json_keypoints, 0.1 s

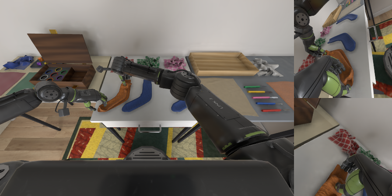R 570 151 814, -1 0 -100, 100 9 -1, 42, tips 15 18 124, 21 75 126, 4 75 125, -12 76 122, -28 78 109. L 367 267 817, 1 0 -100, -55 83 0, 40, tips 15 -19 124, 21 -75 125, 4 -75 125, -13 -75 122, -28 -76 109. Base. Head 0 55. Camera 94 3 1293, 57 0 -82, 0 -100 0
{"right": {"points": [571.3, 150.5, 934.1, 539.5, 148.3, 814.4, 601.1, 153.7, 813.9], "thumb": [14.6, 18.3, 123.9], "index": [21.0, 75.3, 125.6], "middle": [4.0, 75.0, 125.3], "ring": [-12.4, 76.1, 121.6], "little": [-28.0, 77.7, 109.0]}, "left": {"points": [366.4, 266.2, 937.2, 350.6, 291.9, 817.2, 384.1, 241.6, 817.2], "thumb": [15.2, -19.1, 124.5], "index": [20.8, -74.6, 125.2], "middle": [3.6, -74.5, 125.1], "ring": [-12.6, -75.0, 121.6], "little": [-27.8, -76.5, 109.1]}, "base": [0.0, 0.0, 0.000], "head": [-0.002, 0.961]}

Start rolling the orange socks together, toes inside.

{"right": {"points": [573.2, 150.9, 934.4, 541.6, 148.7, 814.7, 603.0, 154.1, 814.2], "thumb": [14.7, 18.4, 123.9], "index": [21.0, 75.2, 125.6], "middle": [4.1, 74.5, 125.1], "ring": [-12.6, 76.3, 121.5], "little": [-28.0, 77.1, 109.1]}, "left": {"points": [364.2, 269.3, 937.5, 348.2, 295.1, 817.5, 381.9, 244.6, 817.5], "thumb": [15.2, -19.3, 124.5], "index": [20.7, -74.2, 125.0], "middle": [3.6, -74.4, 124.9], "ring": [-12.8, -74.9, 121.2], "little": [-27.5, -75.9, 109.4]}, "head": [-0.004, 0.961]}
